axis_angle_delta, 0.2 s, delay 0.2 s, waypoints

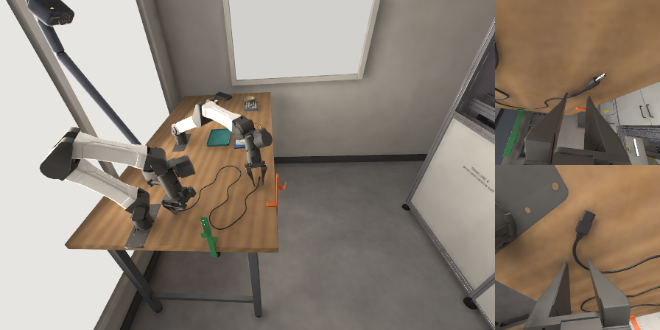R 176 -246 813, 17 -4 -98, 36 93 2, 34. L 499 -117 815, 12 -60 -79, 99 11 7, 34. Camera 502 -851 1459, -5 80 -59, 100 1 -7

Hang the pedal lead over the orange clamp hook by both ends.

right position: -0.2 -0.5 0.0; rotation: -0.99 0.16 0.05 1.4; gripper: 0.3
left position: -0.7 -0.1 -0.1; rotation: -0.15 0.94 -0.32 1.6; gripper: 0.2
